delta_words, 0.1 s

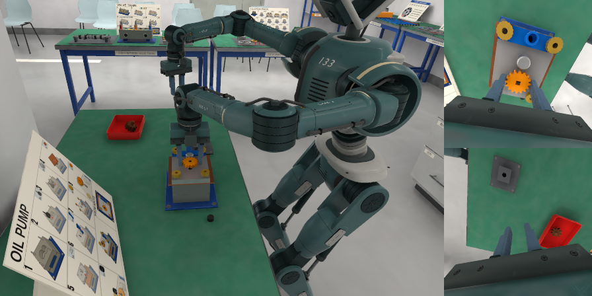R -156 434 1120, 0 100 0, -79 0 -61, 27. L -74 513 756, 0 100 1, 99 0 16, 49. Base. Camera 638, 2 52 85, 100 -4 0

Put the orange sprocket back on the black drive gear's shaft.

R right 0 L down 5 close 10 B500500500
